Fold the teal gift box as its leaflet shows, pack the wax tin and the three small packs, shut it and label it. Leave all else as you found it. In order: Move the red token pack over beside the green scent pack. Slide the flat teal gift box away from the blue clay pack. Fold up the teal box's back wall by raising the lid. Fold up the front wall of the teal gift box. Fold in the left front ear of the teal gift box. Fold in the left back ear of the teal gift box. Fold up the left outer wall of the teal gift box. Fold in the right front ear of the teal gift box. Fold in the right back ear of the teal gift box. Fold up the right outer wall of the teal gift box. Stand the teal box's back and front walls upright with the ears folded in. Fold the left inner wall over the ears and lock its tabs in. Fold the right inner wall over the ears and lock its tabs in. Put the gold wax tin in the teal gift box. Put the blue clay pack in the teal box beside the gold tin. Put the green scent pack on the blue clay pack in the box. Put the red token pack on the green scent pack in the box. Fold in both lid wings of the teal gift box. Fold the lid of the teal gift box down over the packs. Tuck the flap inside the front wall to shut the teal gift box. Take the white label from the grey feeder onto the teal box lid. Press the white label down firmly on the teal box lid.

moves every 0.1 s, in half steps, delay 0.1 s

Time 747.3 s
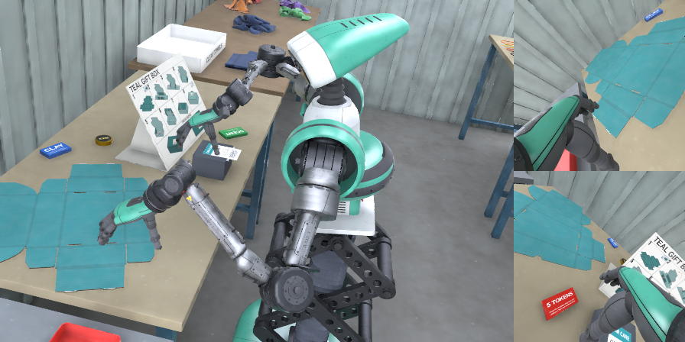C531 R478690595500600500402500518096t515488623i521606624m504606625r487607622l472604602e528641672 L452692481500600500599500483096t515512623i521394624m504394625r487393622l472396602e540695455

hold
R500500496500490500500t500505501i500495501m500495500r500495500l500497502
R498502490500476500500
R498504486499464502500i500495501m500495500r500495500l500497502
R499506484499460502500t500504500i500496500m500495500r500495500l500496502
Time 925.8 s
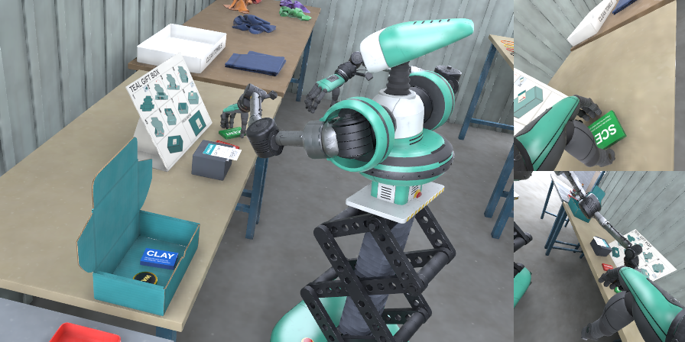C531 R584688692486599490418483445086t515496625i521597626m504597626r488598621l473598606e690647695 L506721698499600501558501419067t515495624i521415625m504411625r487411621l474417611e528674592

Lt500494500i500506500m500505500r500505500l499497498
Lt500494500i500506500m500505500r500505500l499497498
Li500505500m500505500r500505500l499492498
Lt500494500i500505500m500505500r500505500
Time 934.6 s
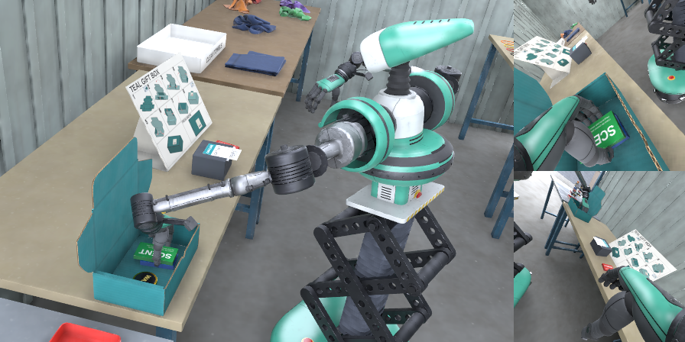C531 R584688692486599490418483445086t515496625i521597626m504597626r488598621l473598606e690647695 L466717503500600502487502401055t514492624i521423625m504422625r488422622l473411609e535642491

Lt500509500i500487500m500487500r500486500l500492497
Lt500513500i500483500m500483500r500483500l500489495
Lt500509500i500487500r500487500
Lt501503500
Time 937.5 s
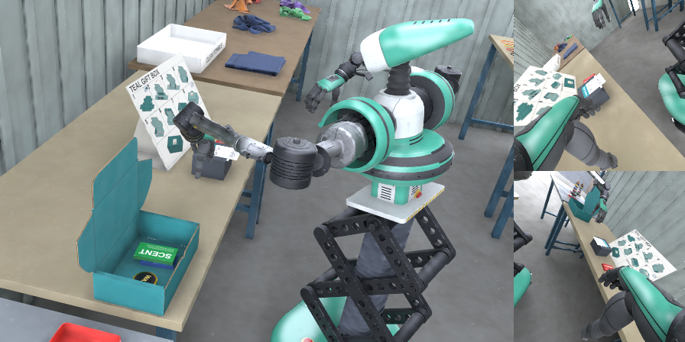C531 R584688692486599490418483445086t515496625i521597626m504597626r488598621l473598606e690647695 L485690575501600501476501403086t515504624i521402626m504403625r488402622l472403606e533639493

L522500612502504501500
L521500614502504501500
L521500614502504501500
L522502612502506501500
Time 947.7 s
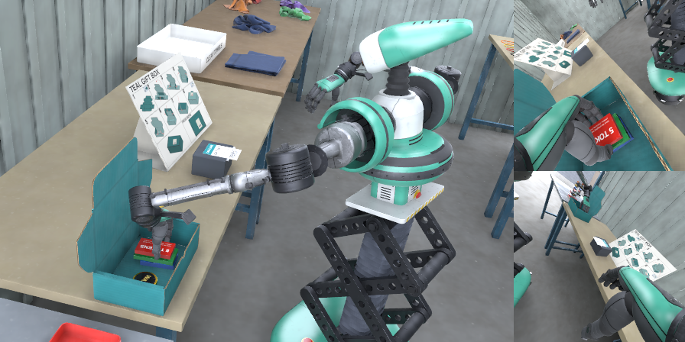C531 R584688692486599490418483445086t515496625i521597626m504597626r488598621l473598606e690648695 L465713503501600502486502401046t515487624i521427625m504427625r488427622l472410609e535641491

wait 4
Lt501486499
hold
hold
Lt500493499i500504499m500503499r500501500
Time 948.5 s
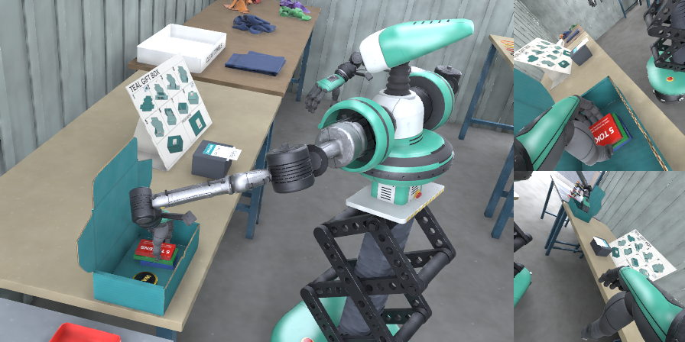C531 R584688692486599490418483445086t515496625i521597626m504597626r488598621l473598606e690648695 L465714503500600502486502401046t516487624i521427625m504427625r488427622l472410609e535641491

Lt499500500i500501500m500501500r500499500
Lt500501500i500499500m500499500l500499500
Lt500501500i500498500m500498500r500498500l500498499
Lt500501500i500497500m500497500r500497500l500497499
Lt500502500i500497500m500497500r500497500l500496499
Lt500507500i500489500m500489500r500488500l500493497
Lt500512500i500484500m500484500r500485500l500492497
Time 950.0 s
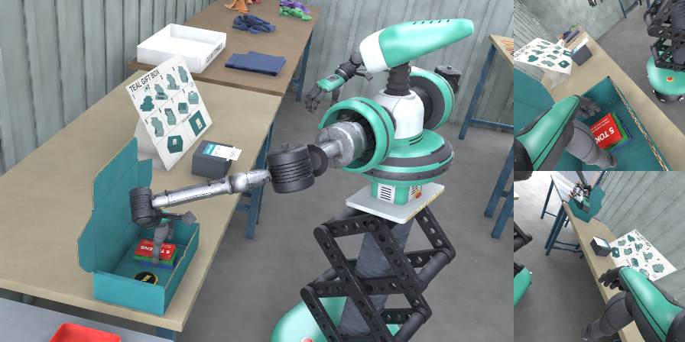C531 R584688692486599490418483445086t515496625i521597626m504597626r488598621l473598606e690648695 L465714503500600502486502401087t515504625i521403626m504403625r488402622l472398603e535641491

L501484498l500503501
L501460498l500503501
L504432500
L513414502l501502501
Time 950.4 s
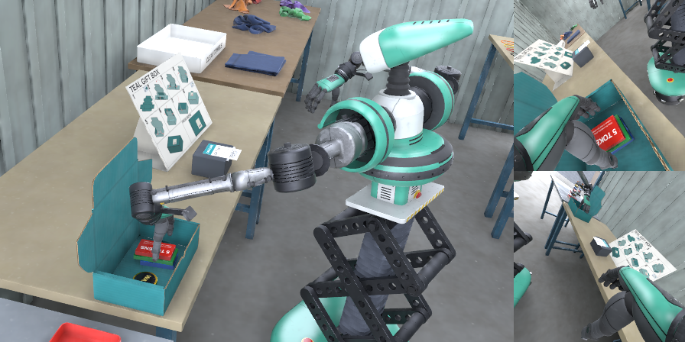C531 R584688692486599490418483445086t515496625i521597626m504597626r488598621l473598606e690648695 L465709503500600502486502401087t515504625i521403626m504403625r488402622l472402605e536640490

L523418518503502499500
L533440547503506499500
L541466577504508497500
L543482596505508498500
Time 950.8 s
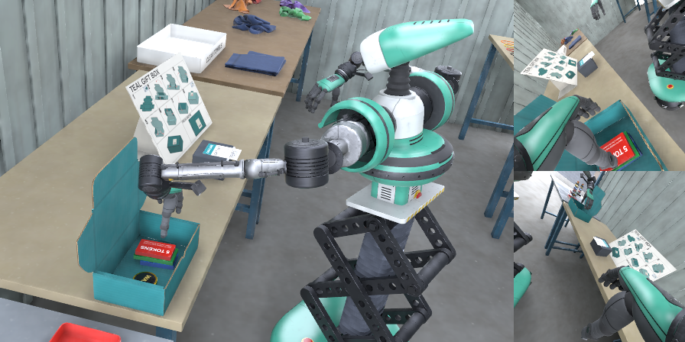C531 R584688692486599490418483445086t515496625i521597626m504597626r488598621l473598606e690648695 L472694512501600503483503402087t515504625i521403626m504403625r488402622l473403606e544633486

L546490604505508498500
L546492604505508498500
L546492604505508498500
L545492606507510499500
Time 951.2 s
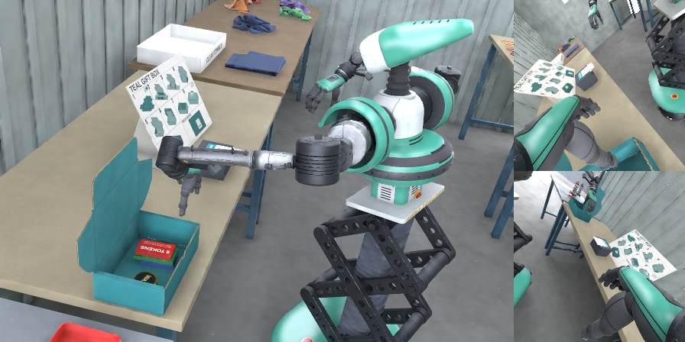C531 R584688692486599490418483445086t515496625i521597626m504597626r488598621l473598606e690648695 L480692530502600505478505403087t515504625i521403626m504403625r488402622l473403606e548631485

L545492606507510499500
L546492604505508498500
L546492604505508498500
L546492604505510498500
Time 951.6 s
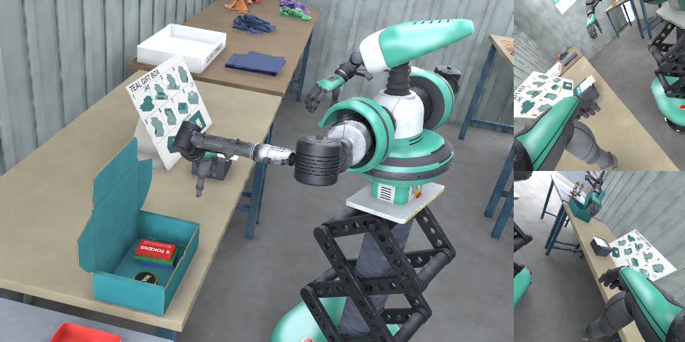C531 R584688692486599490418483445086t515496625i521597626m504597626r488598621l473598606e690648695 L489690552503600508472509404087t515504625i521403626m504403625r488402622l473403606e548631485

L545492606505510498500
L546492604505508498500
L546492604505508498500
L546492604507510499500
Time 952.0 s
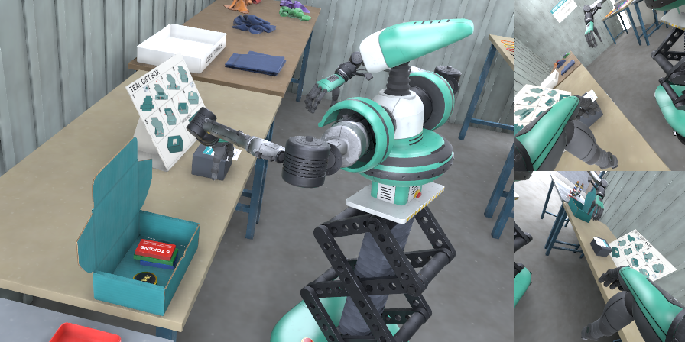C531 R584688692486599490418483445086t515496625i521597626m504597626r488598621l473598606e690648695 L499689576505599511465512407087t515504625i521403626m504403625r488402622l473403606e540635488

L546492604507510499500
L546492604505508498500
L546492604505508498500
L545492606505508498500
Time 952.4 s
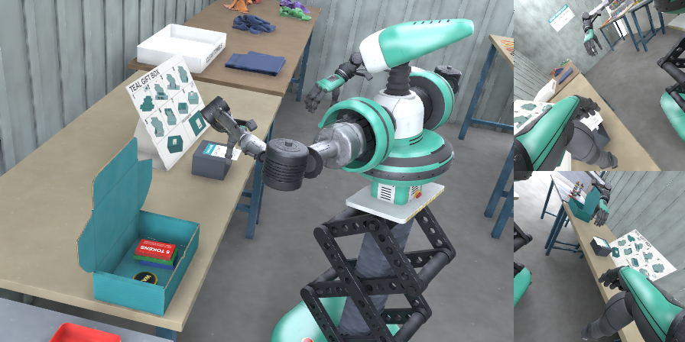C531 R584688692486599490418483445086t515496625i521597626m504597626r488598621l473598606e690648695 L508687598507599514459516410087t515504625i521403626m504403625r488402622l473403606e529643496

L536492582504508500500
L518496542
L505498509
hold
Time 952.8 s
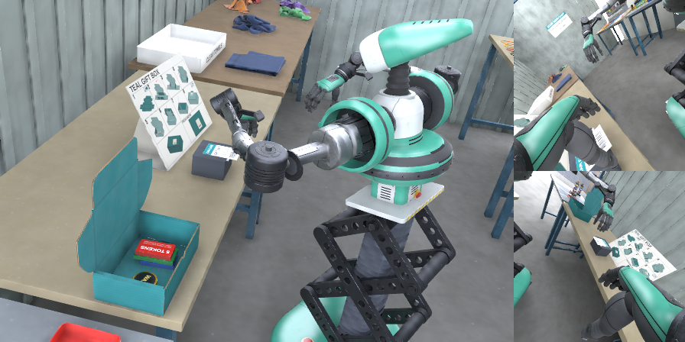C531 R584688692486599490418483445086t515496625i521597626m504597626r488598621l473598606e690648695 L513686609508598515456517412087t515504625i521403626m504403625r488402622l473403606e523648503

hold
hold
hold
B499503502
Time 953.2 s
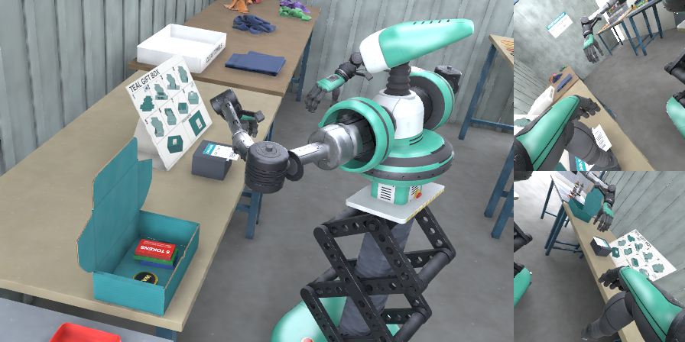C531 R584688692486599490418483445086t515496625i521597626m504597626r488598621l473598606e690648695 L513687608508598516456517412087t515504625i521403626m504403625r488402622l473403606e523648502

B498507505
B495513508
B493518511
B491524514
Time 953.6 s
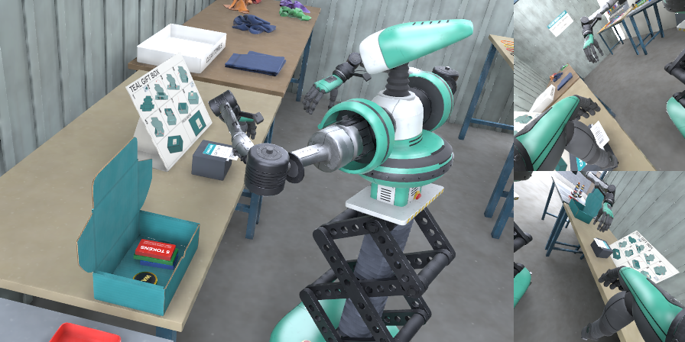C531 R581688687486599489419483443086t515496625i521597626m504597626r488598621l473598606e686648692 L511687602507598516458517411087t515504625i521403626m504403625r488402622l473403606e523648496

B490529518
B488534521
B487538524
B485542526
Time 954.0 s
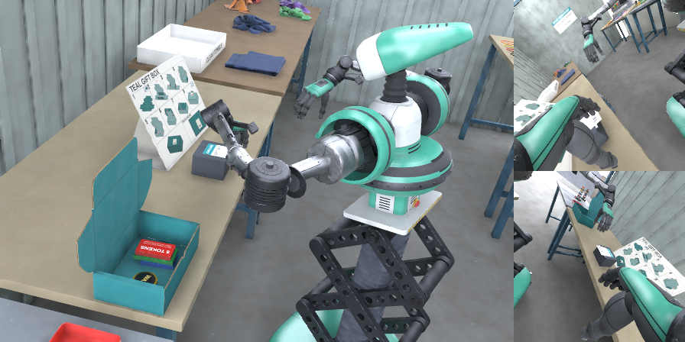C531 R570688671487599489423483439086t515496625i521597626m504597626r488598621l473598606e675648682 L505687582506598516463517409087t515504625i521403626m504403625r488402622l473403606e523648477

B484545528
B482548530
B481551532
B480553533
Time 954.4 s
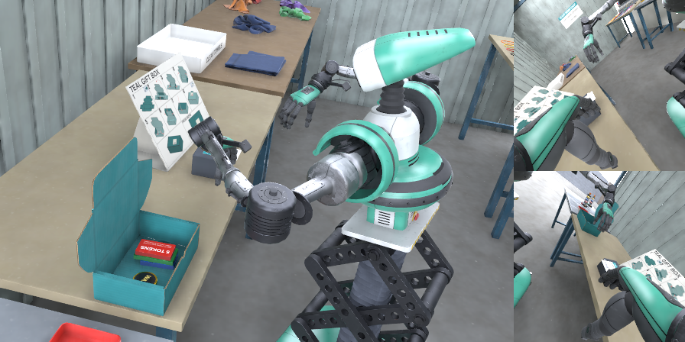C531 R557688650488599488427483433086t515496625i521597626m504597626r488598621l473598606e663648671 L499687556505598517470517406087t515504625i521403626m504403625r488402622l473403606e524648457

B480555534
B479556535
B479557535
B479556535
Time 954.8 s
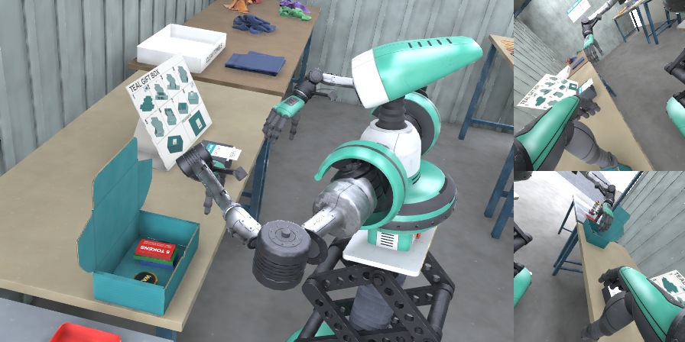C531 R542688620489599487434483427086t515496625i521597626m504597626r488598621l473598606e646648652 L493687521504598517479518404087t515504625i521403626m504403625r488402622l473403606e529648425

B479556535
B479555535
B480554533
B481551532
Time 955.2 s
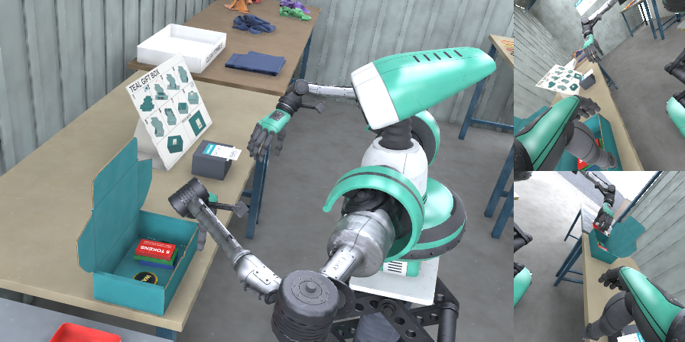C531 R530688585491599486443483420086t515496625i521597626m504597626r488598621l473598606e628648625 L492687481502598518490518402087t515504625i521403626m504403625r488402622l473403606e539648386

B482548530
B484545529
B485542526
B486538524
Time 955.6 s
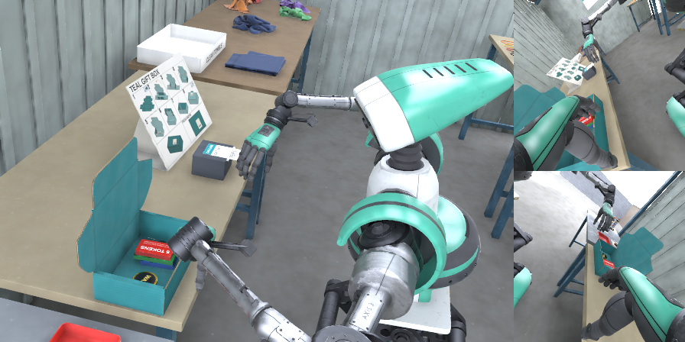C531 R523688558492599485449483415086t515496625i521597626m504597626r488598621l473598606e617648606 L494687452500598518498518402087t515504625i521403626m504403625r488402622l473403606e548648360

B488534521
B490529518
B492524514
B493519511
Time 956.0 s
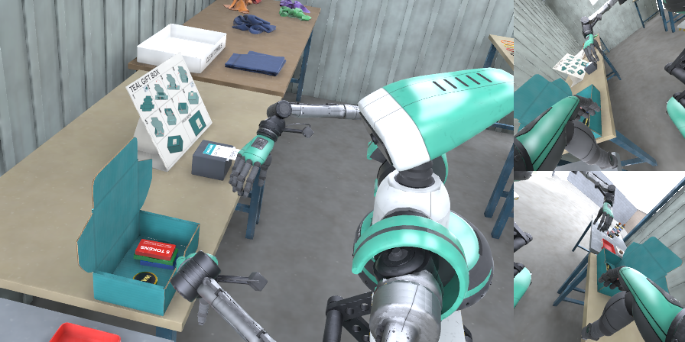C531 R520688540493599485454483413086t515496625i521597626m504597626r488598621l473598606e611648593 L496687432499598518503518402087t515504625i521403626m504403625r488402622l473403606e555648344

B495513508
B497508505
hold
hold
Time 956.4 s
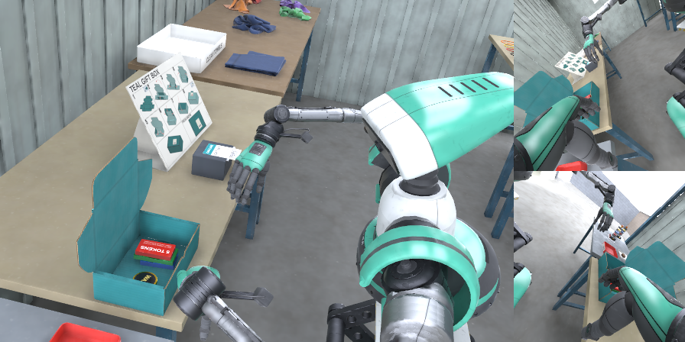C531 R519688534493599485455483412086t515496625i521597626m504597626r488598621l473598606e610648589 L497686426499598518505518402087t515504625i521403626m504403625r488402622l473403606e558648339

hold
hold
hold
R471472500496512494500t500501500i500499500m500499500r500498500l500499501 L469470505498486495500i500501500m500501500l500506502
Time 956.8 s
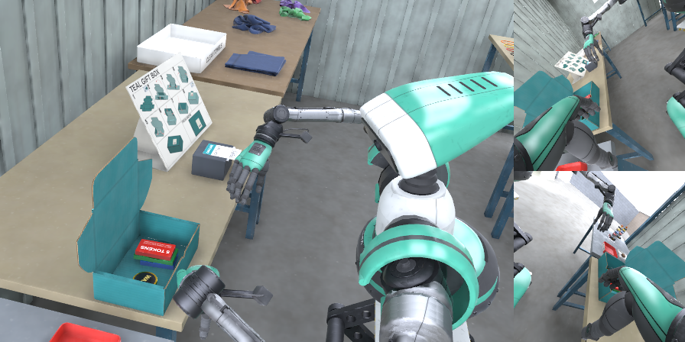C531 R519688535493599485455483412086t515496625i521597626m504597626r488598621l473598606e610648589 L497687427499598517505517402087t515504625i521403626m504403625r488402622l473403606e558648339

R444446502492526489500t500506500i500493500m500493500r500492500l500494503 L438440514496474489500t500494500i500507500m500507500r500506500l500513503
R426432502489532486500t500511500i500489500m500489500r500487500l500491503 L418422523495468487500t500489500i500511500m500512500r500511500l500512503
R426434502489532486500t500511500i500489500m500488500r500488500l500492503 L418424523494466486500i500511500m500512500r500511500
R426432502491532487500t500510500i500489500m500489500r500495500l500491501 L420422519494466486500t499491500i500511500m500511500r500511500
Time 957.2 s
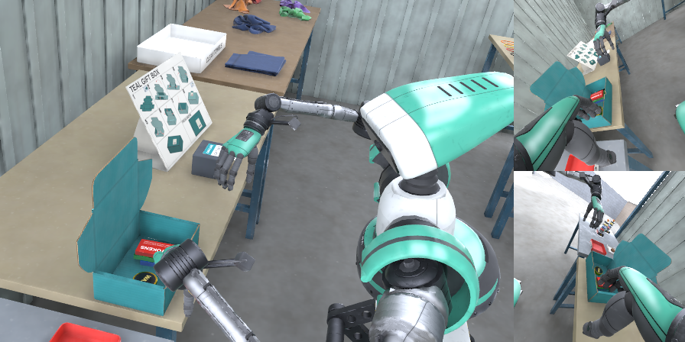C531 R508678535498598480440482422070t515504625i521589626m504589626r488588621l473591608e602649589 L485675430504599515523514404070t516496625i521411626m504411625r488410622l473416609e549652344

R428430501491532487500t500508500i500496500m500495500r500495500 L422422518495466487500t499492500i500504500m500505500r500504500l500501500
R430430502491532487500t500503500i500496500m500496500l500495500 L422422518494466488500t500497500i500504500m500503500r500505500e429478561
R430432502491532487500t500502500 L420422519494466488500t500498500e434466564
R428432503490534489500i500497500 L420424519494466488500i500501500
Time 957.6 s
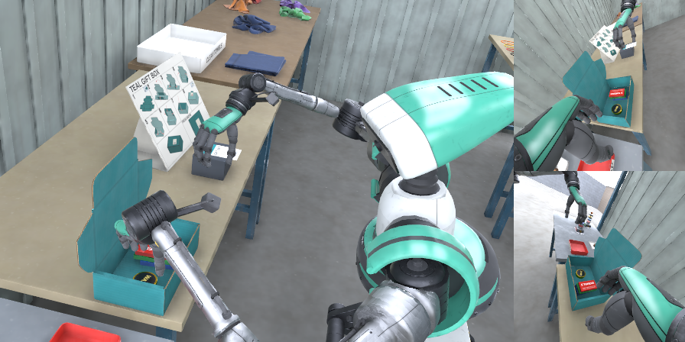C531 R494664535502596473422485439055t515512625i521581626m504581626r488582621l473583609e587649586 L469659433510599513546507412056t515489625i521418626m504419625r488417622l473417609e533651355

R428434501490534489500t500508499i500495499m500497499e441474476 L424430519496466489500t500493499i500504499m500503499
R432438503490532489500t500500499i500499500m500500499e440466473 L431444518498466490500t500501500i500501500m499500500
R437444503490532489500t500500499i500501500m500501500 L438456519500466491500t500494500i500504500m500502500
R441460503492534489500t500497500 L447476519501464494500t500501500i500498500m500499500
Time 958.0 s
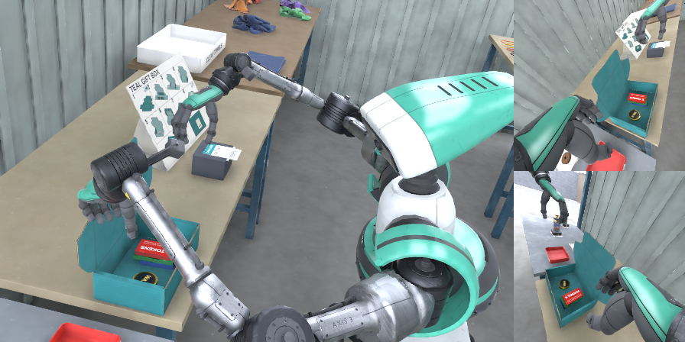C531 R479651536504594465409489459049t515515624i521578625m504579625r488581621l473583609e574643581 L455646437516598515566501425051t515486625i521421625m504420625r488419622l473417609e522643369

R443470504495534491500 L453490520502464496500
R449486504496534494500 L463510518504464497500
R455498505498536495500 L469522518507464499500
R460514505500536496500 L475528519509462500500
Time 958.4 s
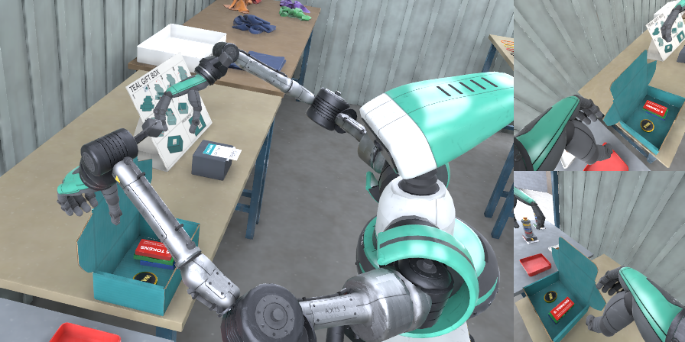C531 R468646536501592461402494483052t515513624i521580625m504581625r488581621l473583609e566639576 L446645441516597521583499444052t515486624i521420625m504420625r488419622l473417609e519640376

R464524505499536497500 L477532520507462499500
R466532506499536497500 L476534522507462499500e502508496
R468536507501536498500 L476532522507462499500
R469538505502538496500 L476532522509462500500
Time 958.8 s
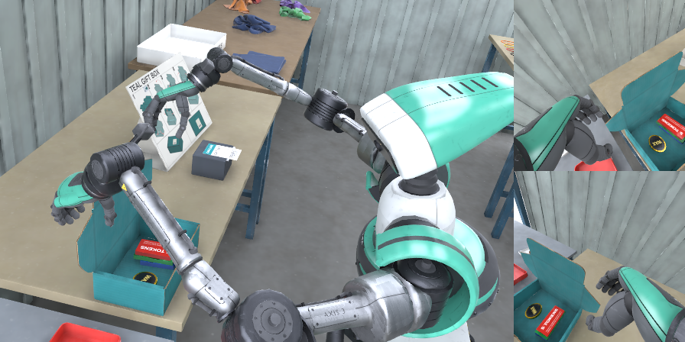C531 R459652538493592461401497511052t515513624i521580625m504581625r488581621l473583609e564639574 L439652446508595531596501471052t515486624i521419625m504419625r488419622l473417609e519642375

R470538503502538496500 L478534523509462500500
R469536505502536496500 L476534522509462500500
R471534506501534498500e485494489 L480530519507466499500
R480522504501522498500 L488520512504478500500
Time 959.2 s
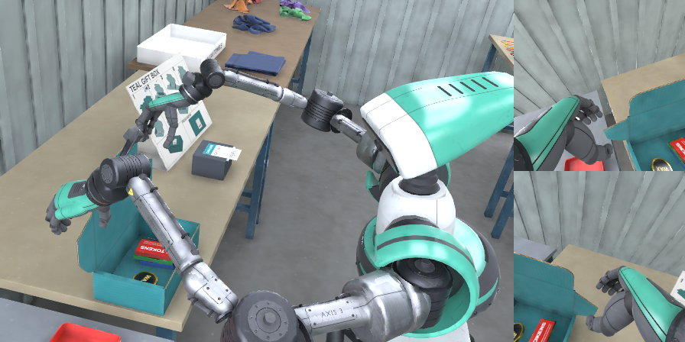C531 R453659539486593465407499536052t515513624i521580625m504581625r488581621l473583609e561639572 L434659451500593537600501497052t515486624i521419625m504419625r488419622l473417609e518645377

hold
R500498500502502501500
R503498499
hold
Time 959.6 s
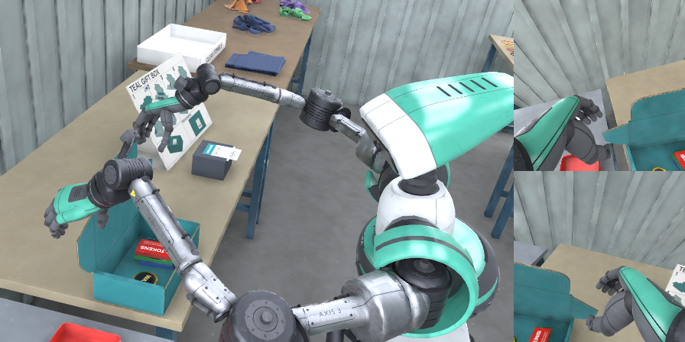C531 R451660539484593466408499540052t515513624i521580625m504581625r488581621l473583609e560638572 L434660452499592538600501501052t515486624i521419625m504419625r488419622l473417609e517646378

R500502500t500503500i500497500m500497500r500497500l500498500 L499502502t500497500i500503500m500502500r500503500l500502500
R496522494t500505500i500495500m500495500r500495500l500496500 L497520512498500499500t500495500i500505500m500505500r500505500l500504500
R492540489t500505500m500495500l500496500 L496540522t500495500r500505500l500504500
R491548487498500499500t500505500i500495500m500495500r500495500l500496500 L495548524t500496500i500505500m500505500r500506500l500504500
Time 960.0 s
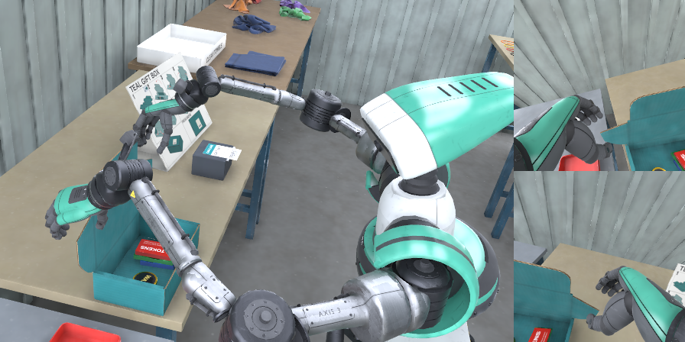C531 R451664538484593466408499540044t515517624i521576625m504576625r488577621l473579609e560640571 L433664454499593537600501500044t515483624i521424625m504423625r488423622l473421609e517647379

R493542488t500504500i500495500m500495500r500495500l500496500 L497544521t500496500i500504500m500504500r500506500l500504500
R495538487t500504500i500495500m500495500r500495500l500496500 L498538517t500496500i500504500m500504500r500506500l500504500e497508505
R495532487t500503500i500495500m500495500r500495500l500496500 L500530513t500496500i500504500m500504500r500506500l500504500
R497518492t500504500i500495500m500495500r500495500l500495500 L501518507t500496500i500504500m500504500r500506500l500504500
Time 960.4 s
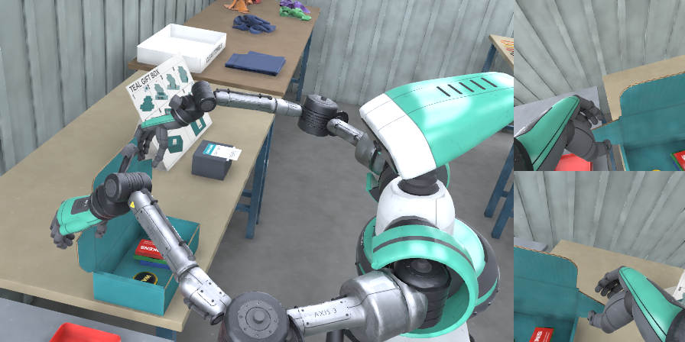C531 R449672536484593466408499540035t515521624i521570625m504571625r488572621l473575609e559642571 L433672457499593537600501500036t515479624i521428625m504428625r488429622l473425609e516649380

Ri500495500m500495500r500495500l500495500 Lt500496500i500504500m500504500r499506500l500504500
Rt500504500i500495500m500495500r500495500l500495500 Lt500495500i500504500m500504500r499506499l500505500
R502500501t500504500i500495500m500495500r500495500l500495500 Lt500495500i500504500m500504500r500506499l500505500
Rt500504500i500495500m500495500r500495500l500495500 Lt500495500i500504500m500504500r500506500l500505500
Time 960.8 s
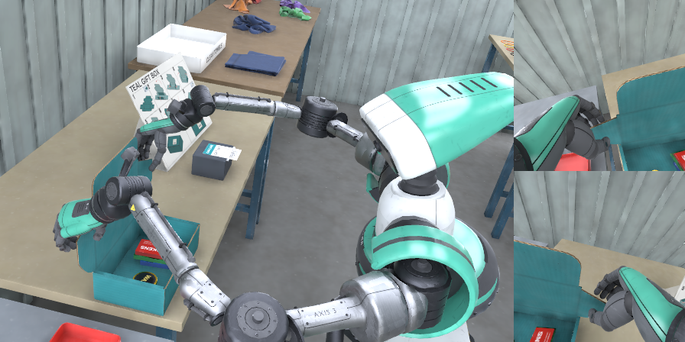C531 R449673535484593466408499540025t515525624i521564625m504565625r488566621l473569609e559643571 L433673458499593537600501500026t515474625i521433625m504433625r487437622l473430609e516650380

Rt500504500i500495500m500495500r500495500l500495500 Lt500495500i500504500m500504500r500505500l500505500
Rt500504500i500494500m500495500r500495500l500495500 Lt500495500i500504500m500504500r500505500l500505500
Rt500504500i500494500m500495500r500495500l500495500 Lt500495500i500504500m500504500r500501500l500505500
Rt500504500i500494500m500494500r500495500l500495500 Lt500495500i500504500m500504500r500499500l500505500
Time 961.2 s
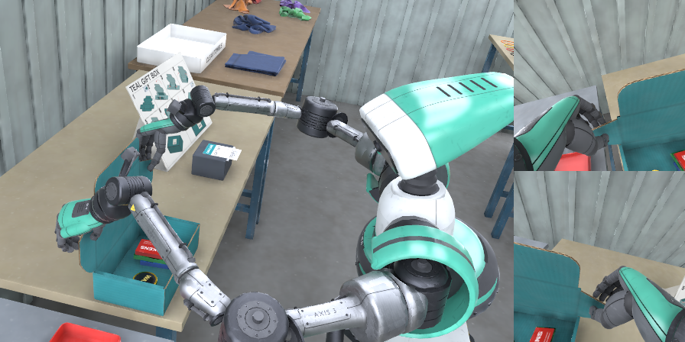C531 R449674535484593466408499540012t515530624i521557626m504558626r488559622l472562609e559643571 L433673458499593537600501500014t515467625i521438625m504438625r487442622l472437609e516650380

Rt500505500i500494500m500494500r500495500l500495500 Lt500495500i500504500m500504500l500505500
Rt500505500i500495500m500494500r500495500l500495500 Lt500495500i500505500m500504500l500506500
Rt499505500r500495500l500495500 Lt500495500i500505500m500504500l500506500
Rt499505500l500496500 Lt500495500i500505500m500505500l500505500
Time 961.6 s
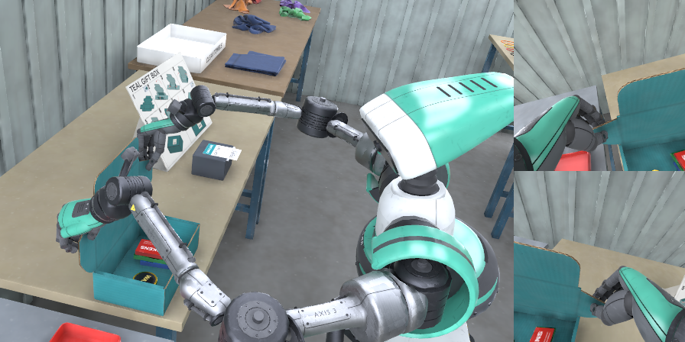C531 R449673535484593466408499540002t516534625i521552626m504552626r488553622l472557609e559643571 L433673458499593537600501500005t515462625i521443625m504442625r487440622l472443609e516650380

Rt500506498i500495498m500498498r500494500l500493500 Lt500500499i500505500m500505500
Rt502518493i499489496m501495497r500497499 Lt500497499i500501500m500501500r500501500l500502500
Rt504528487i499484493m501492495r500495498 Lt501485495i499505498m500502498r501502499
R502498501t504530485i499484492r501495497 Lt503473489i499510495m500505497r501504499
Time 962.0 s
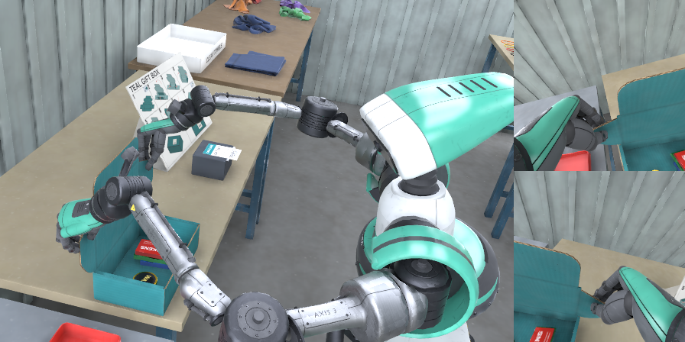C531 R449673535484593466408499540000t515536624i520549625m504550625r487551622l472550610e559643571 L433673458499593537600501500001t515462625i521447626m504445626r487441622l472447609e516650380

R503498504t504530486i499483492m501492496 Lt504468484i499515492m500508495r501505498
Ri501482492 Lt503471485m500509495
Rr501497498 Li499516492m501510495
Rt502529486 Li498516493
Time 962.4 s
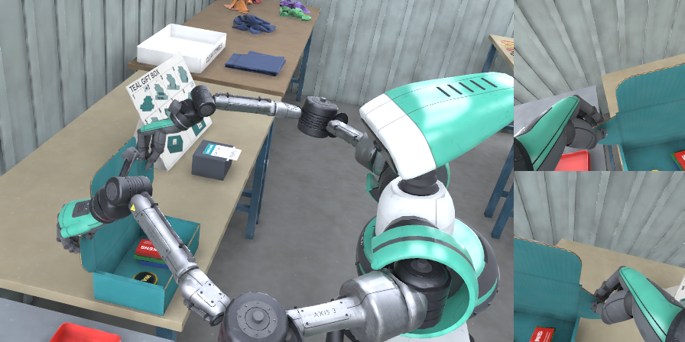C531 R449674535484593466408499540000t516537624i520549625m505550625r488549621l472549609e559644571 L433673458499593537600501500000t516458624i523446625m504444625r488442621l472448609e516650380

Lr500503499
R503498499499506502500 L504498497502494501500t502471486m500509496
R508498497494516504500 L509498495506482501500
R512498497491524505500 L513498495510474503500
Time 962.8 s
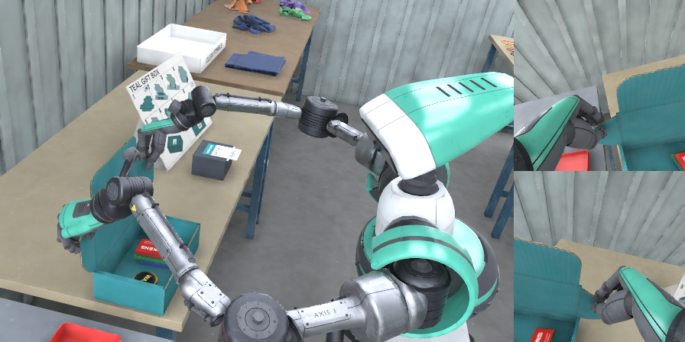C531 R450673535481592465410499544000t516537624i520549625m505550625r488550621l472549609e560644572 L433673458497592539600501505000t516458624i523446625m505444625r488442621l472448609e517650379

R515498496490528506500 L515498496513470502500
R513498495490530506500 L515498496513470502500
R513500495490530506500e508496506 L515500496513470502500
R512500494490530506500 L514500498512472503500
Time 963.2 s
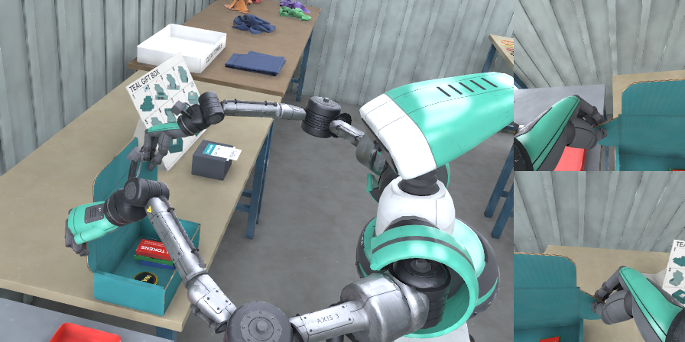C531 R452673534470588464421498562000t515537624i520548625m505550625r488550621l472549609e562644574 L436673457487589544597502526000t515458624i523447625m504444625r488441621l472448609e518652377

R512500494490530506500 L513500500512472503500
R512500493492528507500 L515500501512470503500
R513500491492528507500t504530486i499484493m499493497r500497499 L514500502512470503500
R511500490491530509500 L513500504511470505500
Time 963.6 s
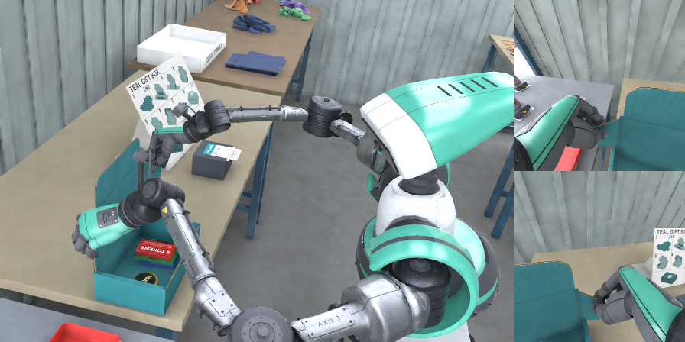C531 R454673533459585467435498576000t515537624i520548625m505550625r488551621l472549609e563644574 L438673457475585547590502545000t515459624i523447625m504444625r488441622l472448609e519653376

R511500490491530509500 L515500505511470505500t505470485
R512500488490528511500 L516500508513472506500
R511500485490528511500 L517500510514474507500e496504509
R513502477489524515500e492502494 L519500516515476510500
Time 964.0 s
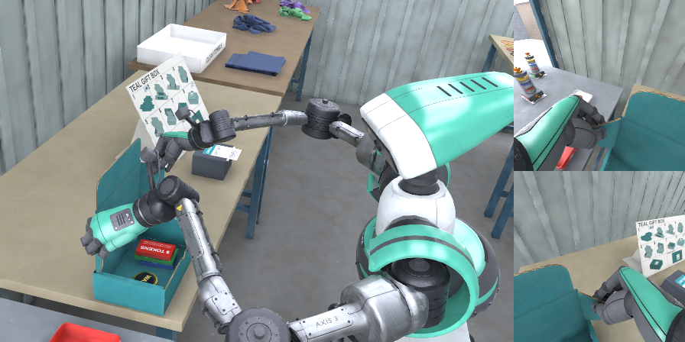C531 R456673531447580472452499588000t515537624i521548625m504550625r487551621l472549609e561646573 L440673458462580547579502561000t515458624i523447625m504444625r488441621l472448609e518654378

R514502467490520517500 L526500524516480512500
R512502457488516521500 L527502535518484513500
R506504450488512521500m501495498 L524502543520488514500i497518491
R501502456492508516500i498481491m501497499r500499500 L517502539516492512500t504472486i497521490m500507497r500501500
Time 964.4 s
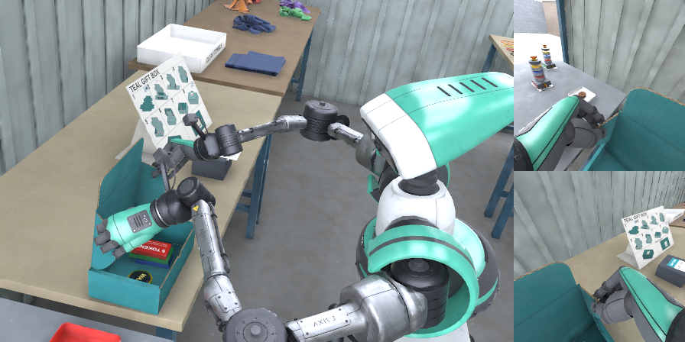C531 R457674526435571475464499593000t517537624i521551626m504548624r488548620l472549609e560647572 L444674462450572549570501571000t517457624i523444626m504446624r488445620l472448609e518656379

R497502470496502509500 L511500528
Lt502474486i503523490r500501500
Rt499527487m500494497r500499500 Lt501474487i503522491r500501500
Lt500475487i503521491
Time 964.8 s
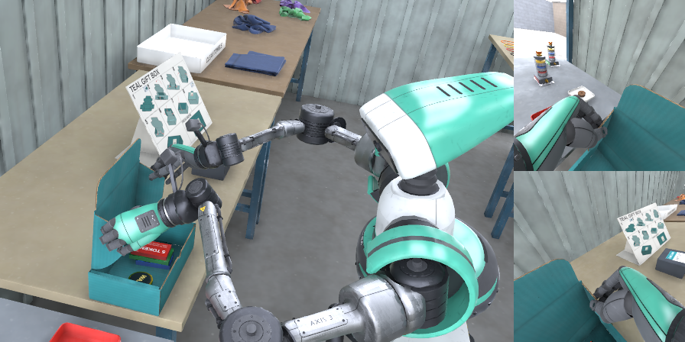C531 R457674524430567477468499595000t519539624i520555627m504550625r488547620l472549609e558649570 L445673464444567549567501575000t519456624i521440627m504445625r488446620l472448609e517658382

R501498485
Lt493475487i493523490m501506497r500501500
Rt498526488r500499500
hold
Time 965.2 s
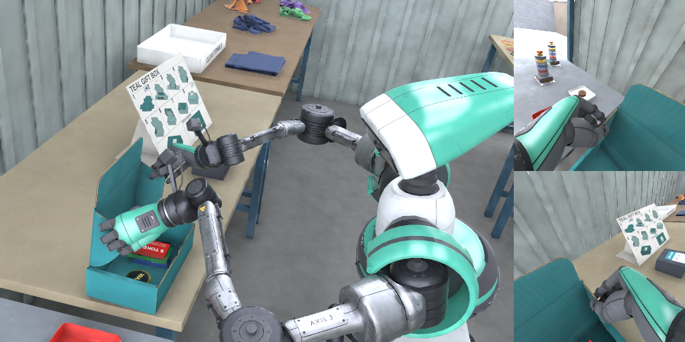C531 R457674524429567477469499595000t519539624i520555627m503550625r488547620l472549609e558649570 L444674464444567549566500575000t523456623i528441626m504446624r488447620l472448609e517658382

hold
Rt497525488i499475489r500499499 Lt491475488i490524490r500501500
R504506478497490501500t496522490i499477491m501494498r500499500 L513506519503510504500t490478490i490523491m500505498
R517516470496490505500t495519491i499478491m501495498 L524516518506512505500t490481491i492522491m500505498
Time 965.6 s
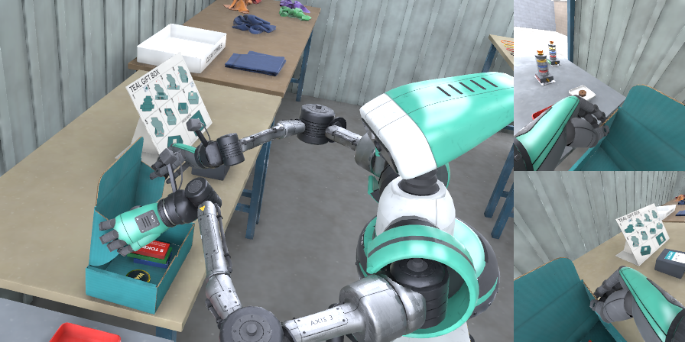C531 R457674524429567477468499595000t519539624i520555627m503550625r488545620l472549609e559649571 L445674464444567549566500575000t520456624i523439627m504445625r488448620l472448609e517659381

R530526466494492508500t495518492i499479492 L535524515508514506500t492484492i497521492
R535528464493492510500t494517492i499480492m501496498 L542528514508516506500t492485493i499520492
R534532465493490510500t499519492i499482493m501494497 L542534514508514506500t495486494i502519494e517516473
R532536466494488508500 L540538513509512504500t501481492i500519494m500507497e516516476
